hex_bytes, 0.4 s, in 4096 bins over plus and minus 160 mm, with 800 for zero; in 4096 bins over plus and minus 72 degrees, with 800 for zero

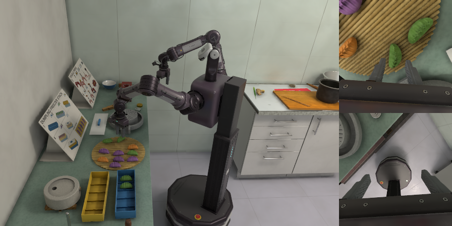R -1 812 1816, 0 100 0, 54 0 84, 110. L -255 996 1439, 0 100 0, -80 0 60, 42. Base. Camera 1055, 3 50 87, 100 -6 0

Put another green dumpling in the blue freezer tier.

8028028018008008000008077F28F77F97FE801D26800800800
